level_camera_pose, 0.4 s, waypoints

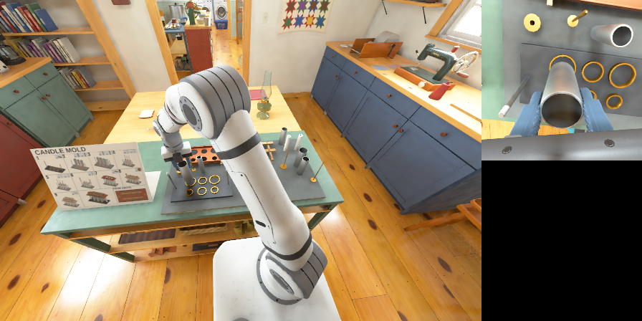R -261 576 466, 0 100 0, 95 0 32, 43. Base. Head -7 49. Camera 739, 0 75 66, 100 0 0
R435644366500600500595500532043 B500500500 E500500

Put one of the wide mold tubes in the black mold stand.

R435645367500600500595500532034 E501500
